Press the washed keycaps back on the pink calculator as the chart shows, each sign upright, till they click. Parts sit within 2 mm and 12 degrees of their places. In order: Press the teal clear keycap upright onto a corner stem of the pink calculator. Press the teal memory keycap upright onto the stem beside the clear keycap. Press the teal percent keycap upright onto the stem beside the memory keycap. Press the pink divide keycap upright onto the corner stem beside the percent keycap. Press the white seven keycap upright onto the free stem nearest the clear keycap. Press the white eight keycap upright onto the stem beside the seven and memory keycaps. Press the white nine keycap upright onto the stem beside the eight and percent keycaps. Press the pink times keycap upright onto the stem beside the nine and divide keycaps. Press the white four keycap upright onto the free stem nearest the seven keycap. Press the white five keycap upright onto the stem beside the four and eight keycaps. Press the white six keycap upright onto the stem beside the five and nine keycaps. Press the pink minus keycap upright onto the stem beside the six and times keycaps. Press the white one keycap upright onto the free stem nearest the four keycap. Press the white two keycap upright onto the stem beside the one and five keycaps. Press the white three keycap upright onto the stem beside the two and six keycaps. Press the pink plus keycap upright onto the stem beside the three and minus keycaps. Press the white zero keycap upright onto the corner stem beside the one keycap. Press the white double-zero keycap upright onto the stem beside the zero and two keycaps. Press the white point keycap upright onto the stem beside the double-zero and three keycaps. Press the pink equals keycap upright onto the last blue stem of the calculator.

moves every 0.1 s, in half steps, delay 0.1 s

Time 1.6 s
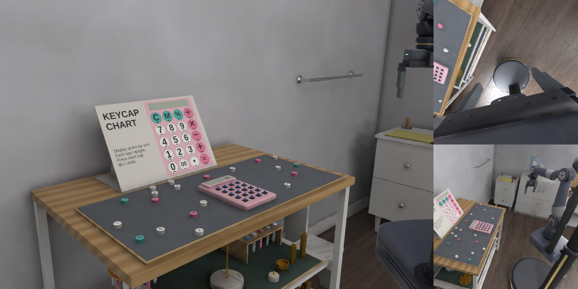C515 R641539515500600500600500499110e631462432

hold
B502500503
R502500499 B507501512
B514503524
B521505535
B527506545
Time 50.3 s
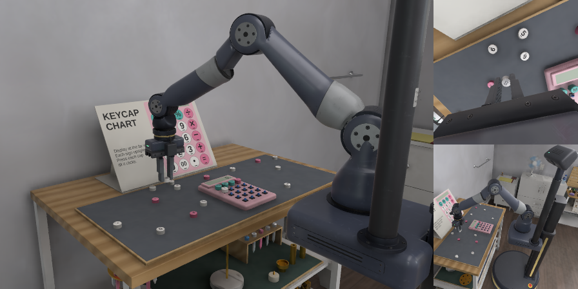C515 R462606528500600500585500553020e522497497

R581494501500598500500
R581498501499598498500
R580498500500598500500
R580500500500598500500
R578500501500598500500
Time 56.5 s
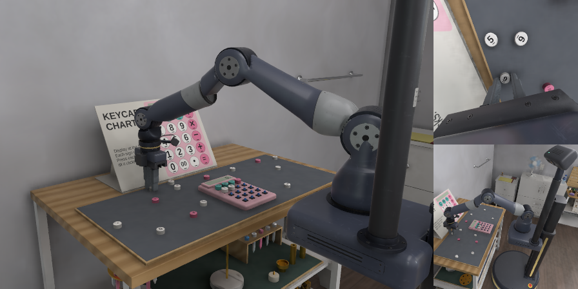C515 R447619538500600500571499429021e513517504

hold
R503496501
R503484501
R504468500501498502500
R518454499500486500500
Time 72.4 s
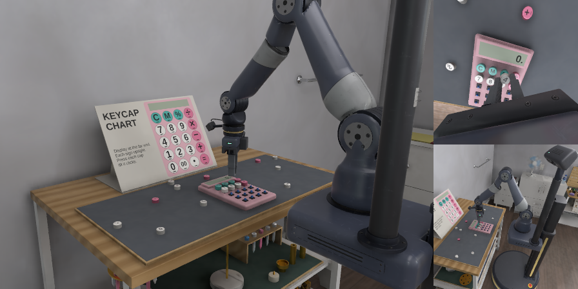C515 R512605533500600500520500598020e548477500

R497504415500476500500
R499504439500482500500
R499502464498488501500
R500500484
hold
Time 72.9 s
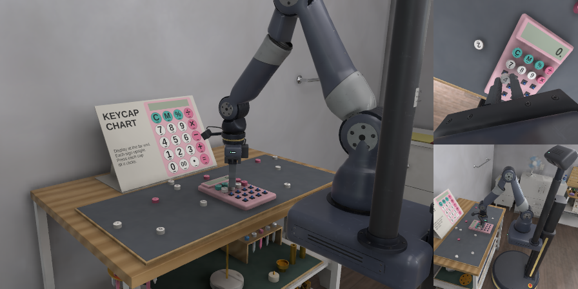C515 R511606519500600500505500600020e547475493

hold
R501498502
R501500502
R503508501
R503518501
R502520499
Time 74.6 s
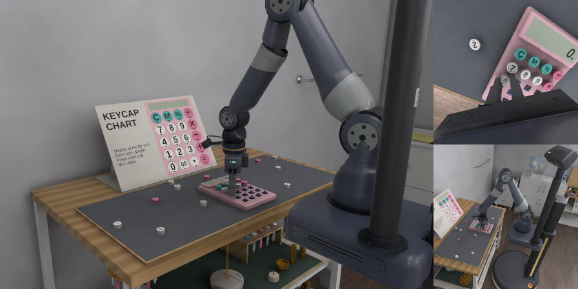C515 R511613519500600500505500600020e543478496

R502500499500500500500
hold
R502496499
R500484500
R499472503500502500504
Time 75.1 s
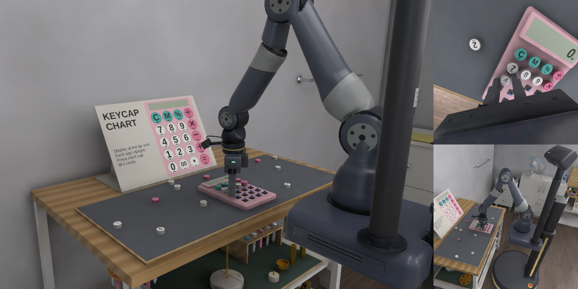C515 R511612519500600500505500600026e544478496

R486468512500510500500
R467474523500522500500
R437480544500542500500
R410484561500558500500
R397492570500566500500
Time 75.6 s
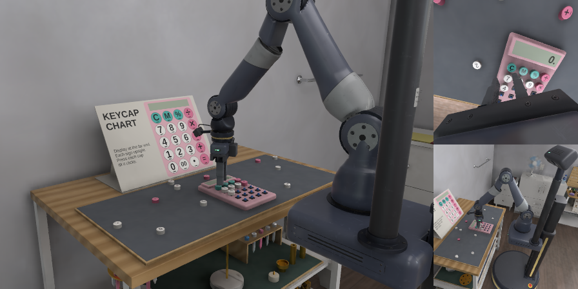C515 R501606526500600500529500596030e543478496

R394500572500570500500
R394506572501570502500
R397508570501568502500
R408510562501560502500
R424510553501550502500
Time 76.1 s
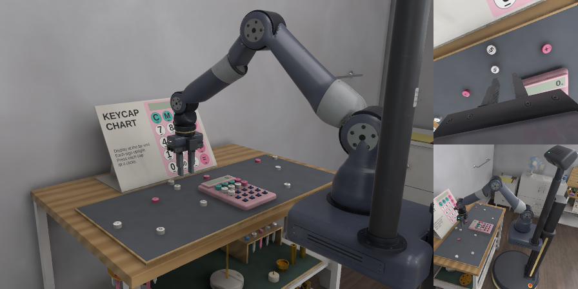C515 R472607545501600500580500560030e529495505

R449506535501534502500
R470504521501522502500
R487502509
hold
hold
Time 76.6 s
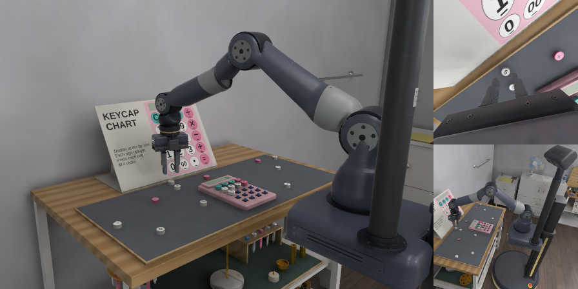C515 R461609552501600500592500539030e522507510

hold
hold
hold
R503498501
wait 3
R504510498
R502524499500502500500
R502534499
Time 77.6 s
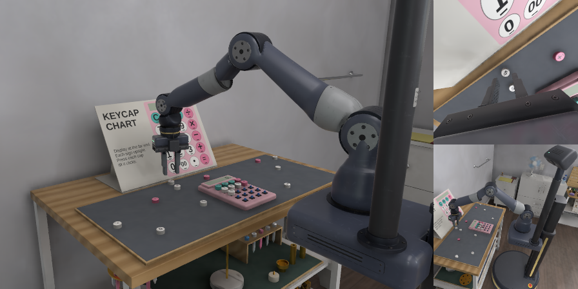C515 R462612552500600500592500539030e521509510

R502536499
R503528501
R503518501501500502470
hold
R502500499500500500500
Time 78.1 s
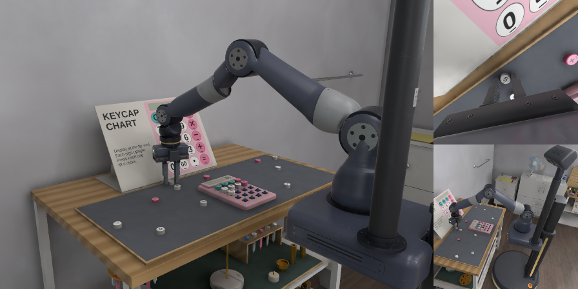C515 R462618552500600500592500539020e520512511

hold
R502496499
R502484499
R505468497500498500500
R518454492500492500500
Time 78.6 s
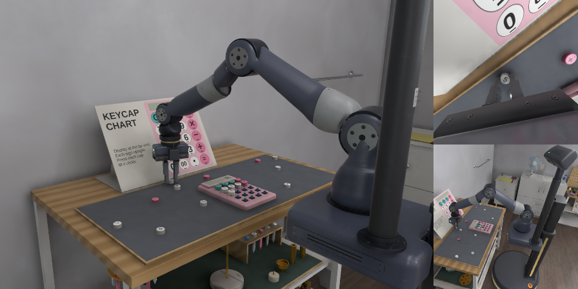C515 R462615552500600500592500539020e521510511

R534448483500482500500
R561456469500466500500
R583468459500452500500
R595480452500446500500
R598490451499444498500
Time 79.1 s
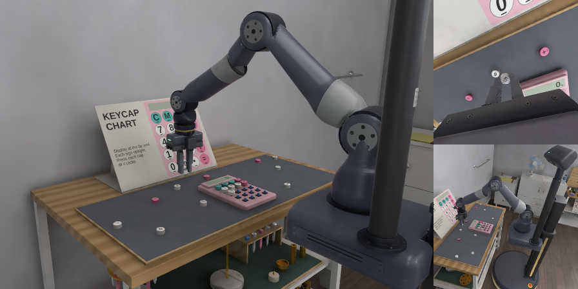C515 R476606545499600501577500564020e529495506

R600498450499444498500
R600500450499444498500
R597502449499444498500
R595502452500444500500
R586502457500450500500
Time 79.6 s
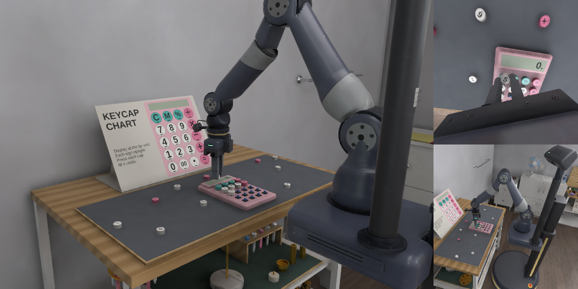C515 R505605530500600500528500596020e545478498

R571502463499460498500
R548502476499472498500
R531502485500482500500
R514500492500492500500
R505500497
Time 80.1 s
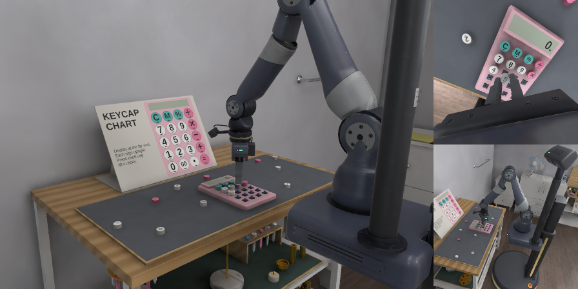C515 R517606524500600500505500600020e550474495

hold
hold
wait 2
R500508500
R500518500
R500522500
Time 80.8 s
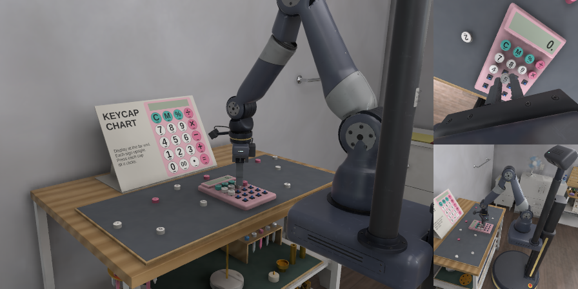C515 R517608524500600500505500600020e549475497

R502520499
R502516499
R502514499
R500516500
R501520502
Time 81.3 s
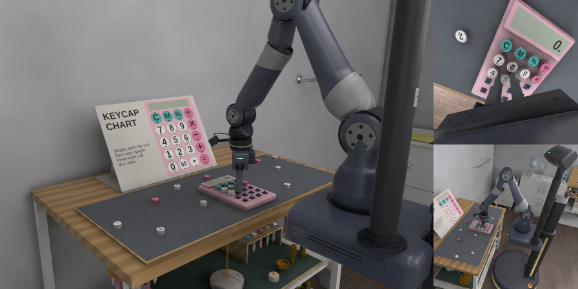C515 R517613524500600500505500600020e546478499

R501516502
hold
hold
R501506502
R501500502500500500510
R501500502500500500506
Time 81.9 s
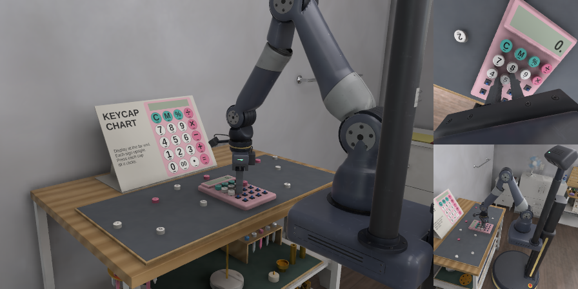C515 R517613524500600500505500600020e546478499

hold
R502498499
R502496499
R502484499
R500472500500502500504
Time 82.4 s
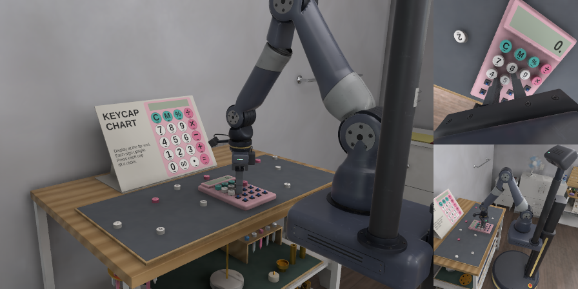C515 R517612524500600500505500600026e547477499

R487468505500508500500
R465472515500514500500
R436480524500526500500
R412486535500536500500
R397494541500542500500
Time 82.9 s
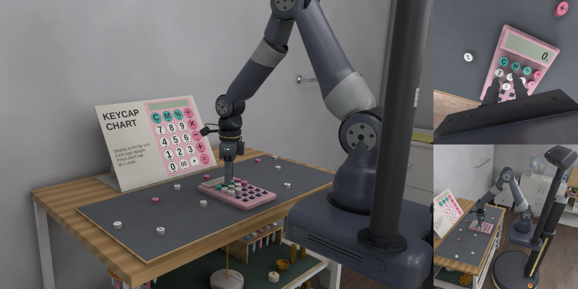C515 R503605529500600500524500597030e544479498

R395500542500544500500
R392506541500544500500
R397508541501542502500
R409510534501538502500
R427510529501532502500
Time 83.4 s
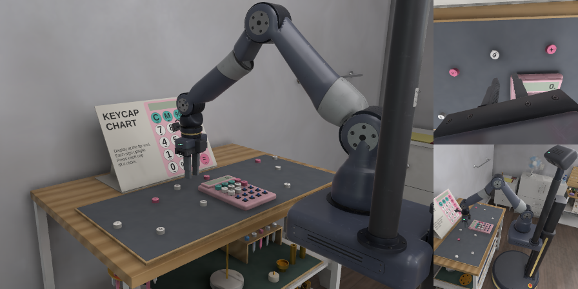C515 R475607540501600500560500580030e529493503

R450508521501522502500
R470504512501512502500
R487500505501506502500
hold
hold
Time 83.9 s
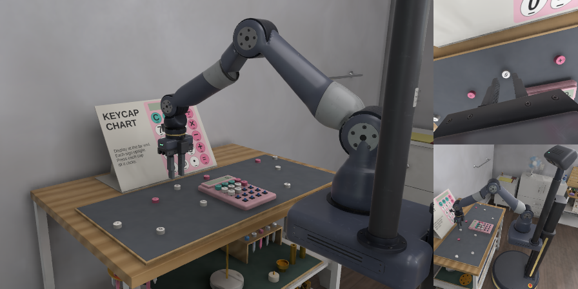C515 R467609543500600500569500573030e525499505

hold
R502512499
R502526499
R502534499
R500534500
R502528499
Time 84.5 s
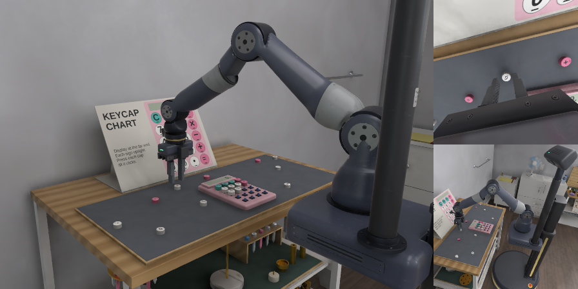C515 R467614543500600500569500573030e523502506

R503518501500500500470
hold
hold
R502500499
R502498499
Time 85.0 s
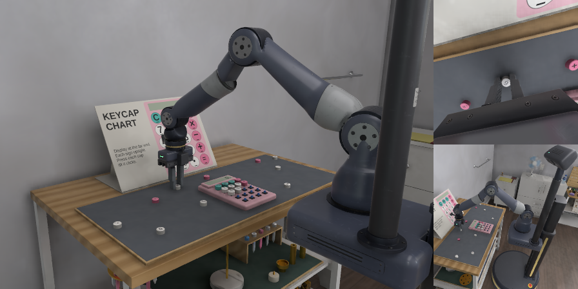C515 R467618543501600500569500573020e522505507

R502484499
R504466498500502500500
R514454497500514500500
R526450493500530500500
R546456488498552501500
R560466485498572501500
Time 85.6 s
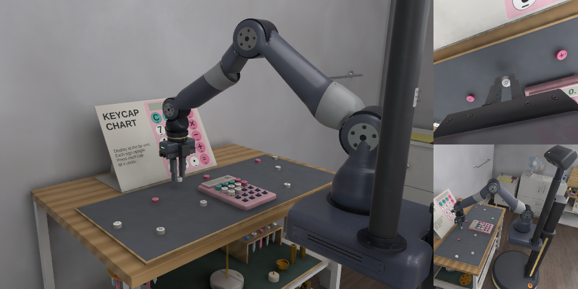C515 R470609542500600500580500561020e528495504

R570480482500584500500
R572490481500590500500
R572496481500590500500
R573498483500590500500
R573500483500590500500
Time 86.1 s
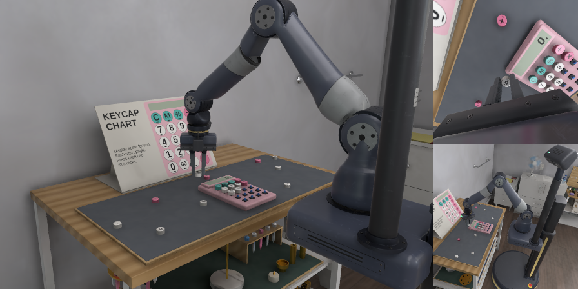C515 R489605537500600500599500485020e538484501

R572500481500588500500
R572500481500588500500
R572500481500588500500
R572502481499590498500
R568502483499586498500
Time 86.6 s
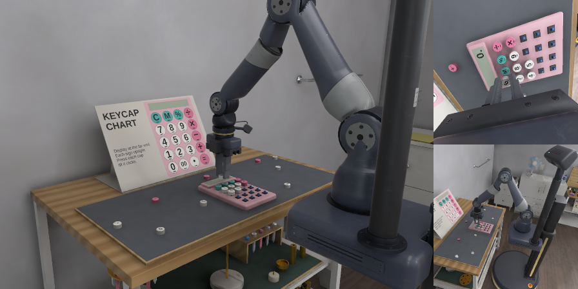C515 R506605532500600500561500421020e546478499

R562502484500578500500
R552502487500564500500
R536504491500544500500
R522502495500528500500
R511500496
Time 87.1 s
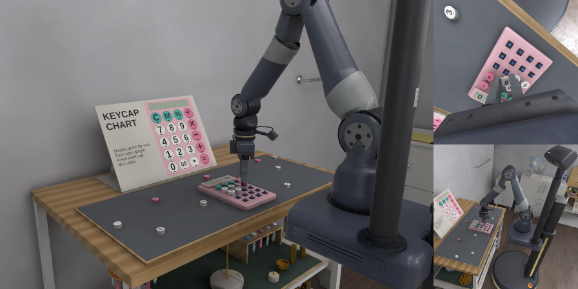C515 R521606529500600500499500400020e553474498

R504500498500504500500
hold
hold
hold
hold
R503508501500494500500
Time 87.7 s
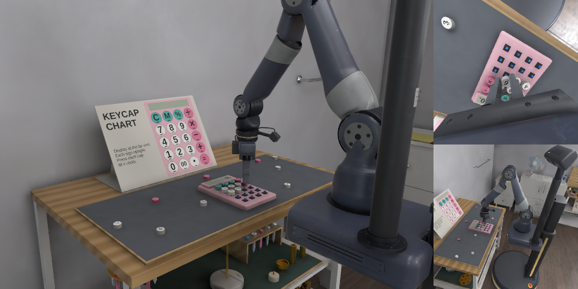C515 R522606528500600500495500400020e553474498

R503516501500490500500
R503520501500492500500
R500520500
R500518500500498500500
R500514500
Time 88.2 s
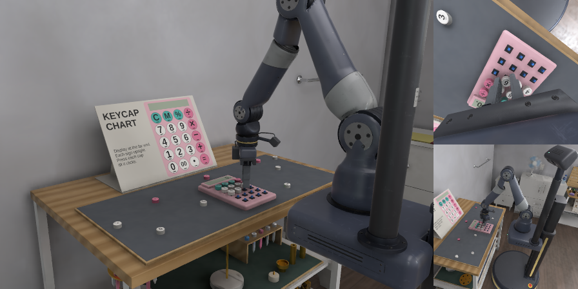C515 R522611529500600500500500400020e550477501

R502516499
R502520499
hold
R501516502
hold
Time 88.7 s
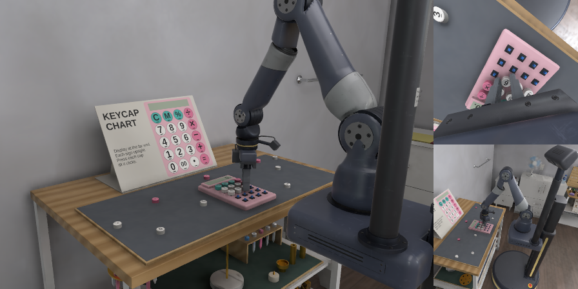C515 R522613528500600500501500400020e549478502

hold
R502506499
R502502499500500500510
R502500499500500500506
hold
hold
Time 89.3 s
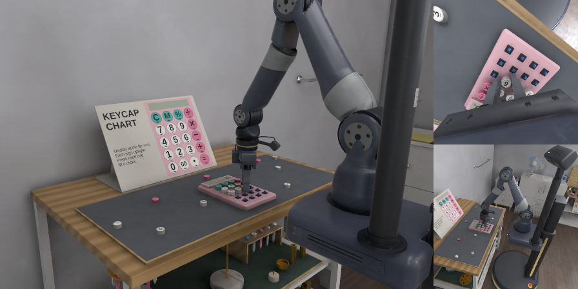C515 R522613528500600500501500400026e549478502

R501496502
R501484502
R502472504500500500504
R507468517500492500500
R511472542500482500500
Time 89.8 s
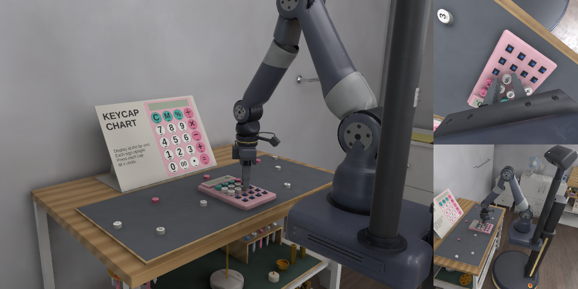C515 R522609530500600500503500400030e552476500

R519480576500470500500
R524486606500458500500
R528490622500450500500
R528494626502446499500
R529498628502446499500
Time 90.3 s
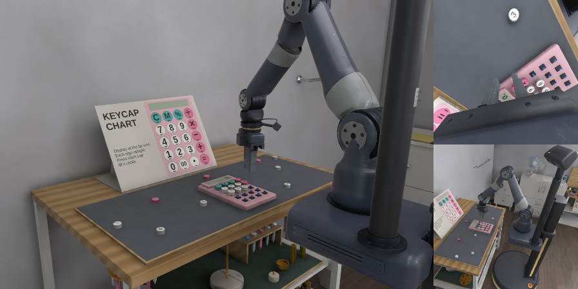C515 R528605555500600500537500407030e556478509

R528500626500448500500
R529500628500446500500
R528502626502446499500
R530506625502448499500
R529510623503448501500
